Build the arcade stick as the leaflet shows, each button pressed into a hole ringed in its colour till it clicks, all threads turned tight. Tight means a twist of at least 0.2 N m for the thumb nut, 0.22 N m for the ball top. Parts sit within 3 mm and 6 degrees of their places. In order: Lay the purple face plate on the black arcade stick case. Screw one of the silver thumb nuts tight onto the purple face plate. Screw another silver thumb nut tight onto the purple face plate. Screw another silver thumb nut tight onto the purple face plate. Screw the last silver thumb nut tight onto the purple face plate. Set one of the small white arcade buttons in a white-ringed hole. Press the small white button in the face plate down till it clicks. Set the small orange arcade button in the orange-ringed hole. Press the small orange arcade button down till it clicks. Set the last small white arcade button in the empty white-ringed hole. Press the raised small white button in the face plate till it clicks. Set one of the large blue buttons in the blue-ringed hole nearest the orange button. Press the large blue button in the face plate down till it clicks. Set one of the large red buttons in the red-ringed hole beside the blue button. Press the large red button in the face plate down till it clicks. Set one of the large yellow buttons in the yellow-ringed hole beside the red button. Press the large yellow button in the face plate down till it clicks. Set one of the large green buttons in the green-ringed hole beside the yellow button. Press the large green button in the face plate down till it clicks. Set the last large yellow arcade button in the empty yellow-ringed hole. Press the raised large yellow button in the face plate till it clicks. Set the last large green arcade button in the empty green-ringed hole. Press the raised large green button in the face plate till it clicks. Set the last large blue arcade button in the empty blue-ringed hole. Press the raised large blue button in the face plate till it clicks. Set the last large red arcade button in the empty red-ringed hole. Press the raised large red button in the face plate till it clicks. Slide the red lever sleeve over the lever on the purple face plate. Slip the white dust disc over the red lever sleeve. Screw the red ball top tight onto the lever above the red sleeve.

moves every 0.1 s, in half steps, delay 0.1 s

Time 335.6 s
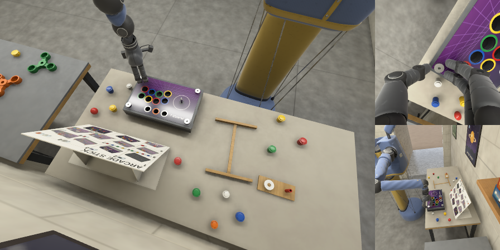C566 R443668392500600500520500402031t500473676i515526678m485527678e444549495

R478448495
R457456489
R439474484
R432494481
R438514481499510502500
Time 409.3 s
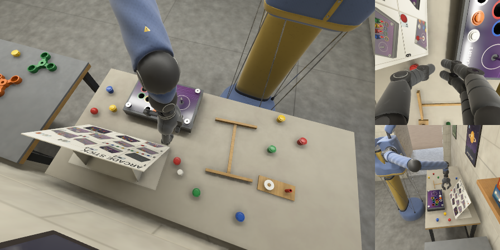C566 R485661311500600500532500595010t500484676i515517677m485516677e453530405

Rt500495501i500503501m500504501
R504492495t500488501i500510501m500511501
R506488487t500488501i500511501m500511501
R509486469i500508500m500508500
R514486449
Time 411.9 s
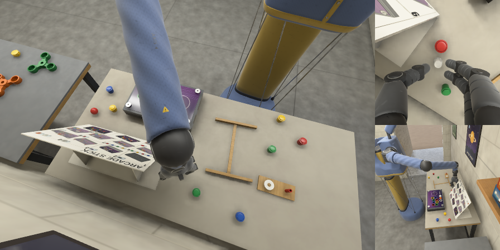C566 R492675275500600500593500536034t500471677i515528678m485527678e471548374

R502528501
R503530503
R502516501
R502508501
R504504502
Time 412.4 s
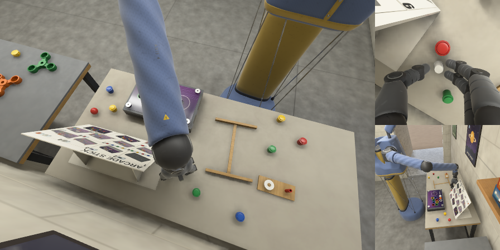C566 R491682275500600500593500536034t500471677i515528678m485527678e472552373

hold
hold
hold
Rt500505500i500496500m500495500
Rt500512500i500488500m500488500
Rt500512500i500488500m500488500
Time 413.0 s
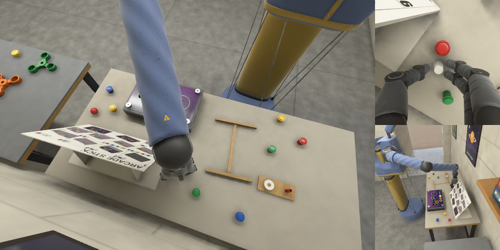C566 R491682275500600500593500536024t500476677i515523678m485523678e472552373

Rt500503499i500498499m500498499
Rt500505498i500497498m500496498
Rt500508496i500495498m500493497
Rt500509497i500494498
Rt500507498m500493498
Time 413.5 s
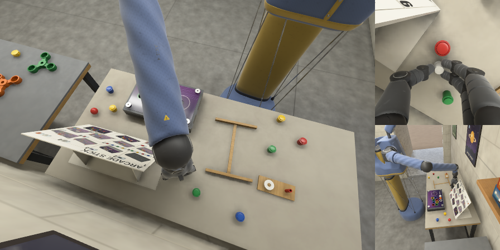C566 R491682275500600500593500536012t500483676i515517677m485518678e472552373

Rt500505498i500496499m500494498
R502494501t500504499i500497500m500495499
R502492501
R504490502i500497499
R504488502
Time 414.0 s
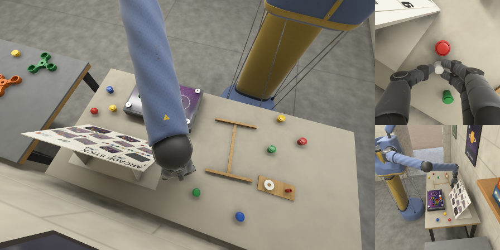C566 R491681275500600500593500536013t500482676i515517678m485518678e472552373

R502478501
R502466501
R503456503
R506450507
R511456516
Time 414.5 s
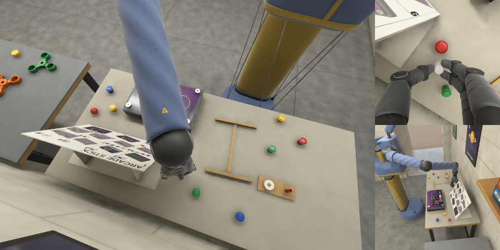C566 R492673275500600500593500536013t500482676i515517677m485518678e470547375

R516464523501502498500
R524476535500506496500
R531484544501512492500
R539494546501520487500
R549496537503528484500t500506498i500496499m500494498e482518531
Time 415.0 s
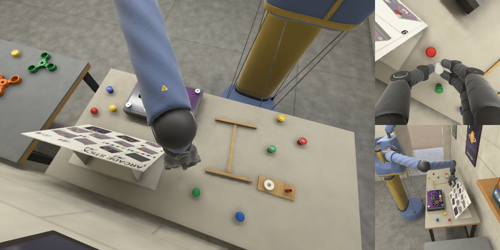C566 R498668284505600499596496528013t500482676i515517677m485518678e464546383

R560498531505534480500t500507497i500495498e486526522
R572498526505538478500e488532523
R578500522507542475500t500508497i500494498m500493498e488540521
R580496516511546470500
R579500514515548467500
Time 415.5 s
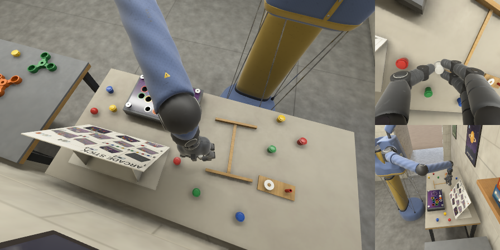C566 R517668290525597500597475492012t500483676i515516677m485518678e461554389

R580498512517550466500
R581500510520550465500
R582500508524550465500
R581500505529550465500
R581502505532548464500
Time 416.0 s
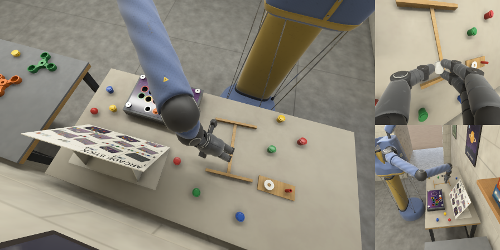C566 R538668292552585500571456445012t500483676i515516677m485518678e460569394

R581504505533546465500e512568512
R580506507535542465500e516568509
R576510507537538466500e519570506
R572516506539534467500
R559520505540530470500
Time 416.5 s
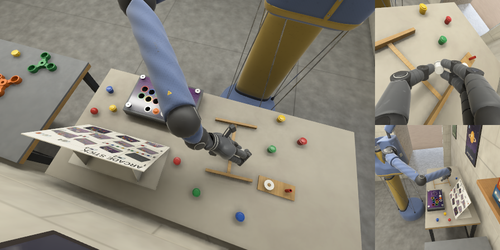C566 R558670294576566502532465412012t500483676i515516677m485518678e465586396

R549524504536526472500
R538526504535522476500
R527526503532518477500
R515524500529514480500
R509522500523512484500
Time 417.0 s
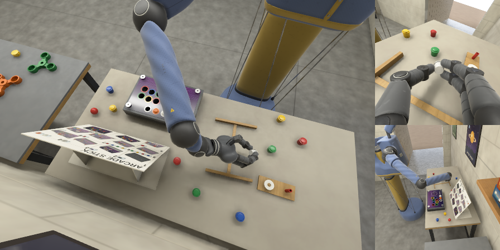C566 R566676295588548504511488401012t500483676i515516677m485518678e470599396

R506516501517508490500t500504499i500496499m500495498
R503510503512506492500
R504504502506502496500
Rt500505498
R503498499500500500500
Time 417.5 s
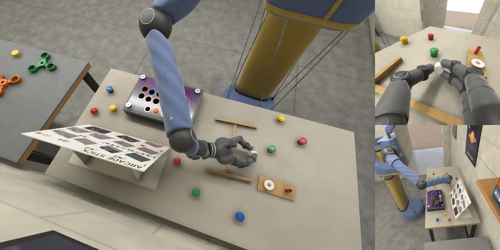C566 R567680294591541505505500400012t500482677i515516677m485517678e474605396

hold
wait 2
R504500502
R504504502
R504508502
R502510501
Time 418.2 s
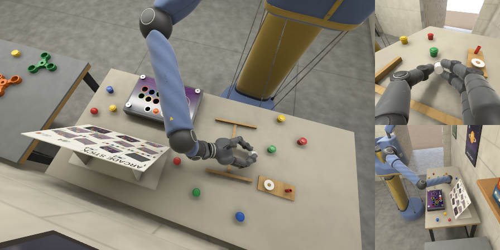C566 R567681294591540504505500400012t500482676i515516677m485517678e474605395

R502510501
R502506501
R502504501
R501504503
R503504503
